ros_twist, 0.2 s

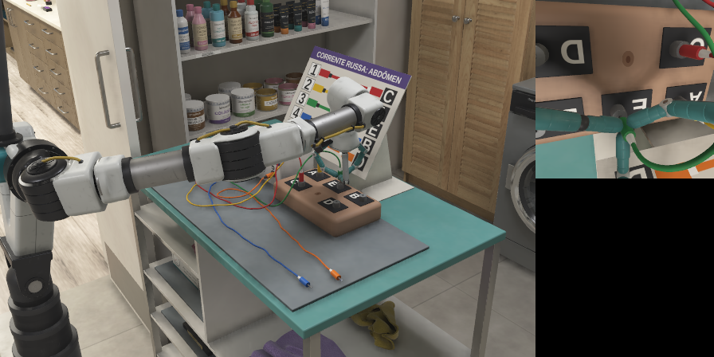R 789 -242 77, 16 27 -95, 50 81 32, 8, tips 0 -9 162, 10 3 165, -11 4 165. Base. Camera -175 -1384 832, 48 75 -44, 83 -56 -4

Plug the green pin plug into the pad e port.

twist: {linear: {x: 0.000, y: -0.002, z: 0.001}, angular: {x: 0.00, y: 0.00, z: 0.02}}
gripper: {position: 0.000}
thumb: {thumb_x: 0.000, thumb_y: 0.015, thumb_z: -0.006}
index: {index_x: -0.006, index_y: -0.008, index_z: -0.004}
middle: {middle_x: 0.006, middle_y: -0.008, middle_z: -0.004}
cmd_vel: {linear: {x: 0.000, y: 0.000}, angular: {z: 0.00}}
